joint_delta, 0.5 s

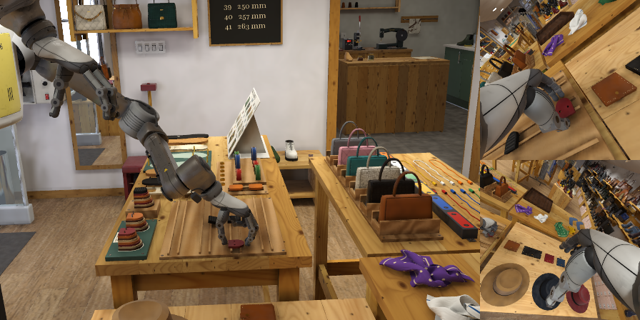R joints 59 69 -25 123 -111 99 -124, 528 -240 1337, 0 0 -100, 100 0 0, 104, tips 9 -10 133, 25 112 135, 7 113 135, -11 113 131. L joints 47 26 -71 69 17 -61 86, 735 138 892, 0 0 -100, -97 -26 0, 48, tips 13 -19 134, 26 -83 135, 7 -83 135, -11 -43 71. Torso joints 932. Base. Camera 1045 -1108 1521, -22 93 -29, 97 22 -3

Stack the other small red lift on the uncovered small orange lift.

L498496499492496506502478t500495500i500504500m500505500r500500500 B500500500
